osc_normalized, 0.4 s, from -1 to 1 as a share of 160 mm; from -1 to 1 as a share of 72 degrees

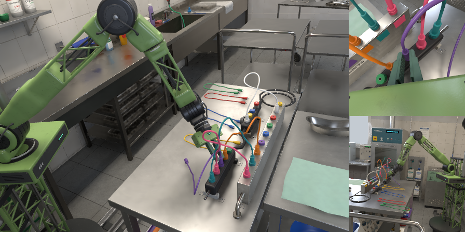R 934 -69 92, 42 -64 -64, -84 -55 0, 13. Base. Camera 887 -882 829, -11 84 -53, 99 6 -12

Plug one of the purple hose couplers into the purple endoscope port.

[-0.002, -0.002, 0.005, 0.002, -0.002, -0.001, 0.48, 0.000, 0.000, 0.000]
